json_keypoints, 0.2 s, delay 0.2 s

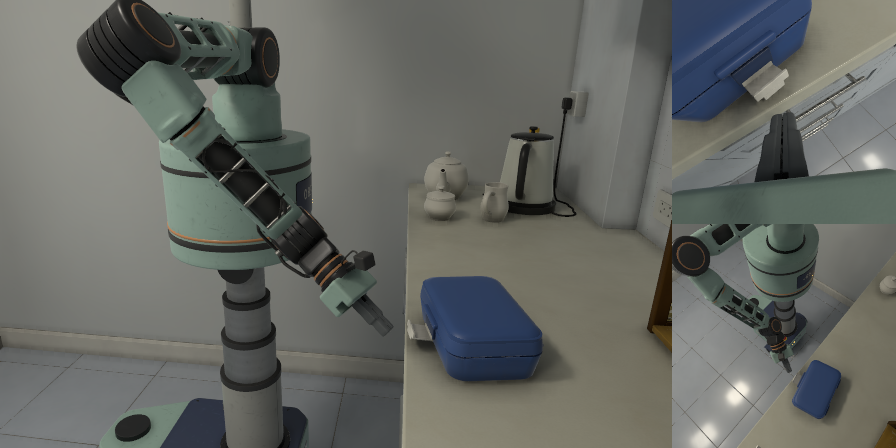R 385 -404 8, 73 -31 -60, -40 -92 -1, 0. Camera 391 -1099 431, -14 94 -32, 99 14 0
{"arm": {"points": [296.8, -366.0, 80.8, 388.7, -394.4, 8.4, 380.8, -412.7, 8.3]}}

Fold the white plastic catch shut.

{"arm": {"points": [310.1, -367.0, 74.7, 402.0, -395.4, 2.3, 394.1, -413.8, 2.2]}}
